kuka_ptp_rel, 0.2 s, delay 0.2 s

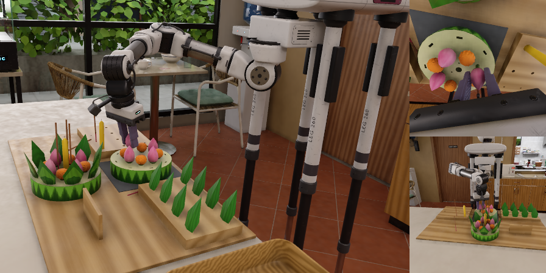R joints 50 103 -95 103 -71 93 30, 699 -7 90, -20 -7 -98, 36 -93 0, 27. Torso joints 629. Base. Camera 1108 1036 517, -50 -79 -34, -85 52 6

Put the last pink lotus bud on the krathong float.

PTP_REL {A1 -0.06, A2 -0.42, A3 -0.56, A4 0.06, A5 -0.53, A6 -0.48, A7 0.03}
GRIP(0.0)
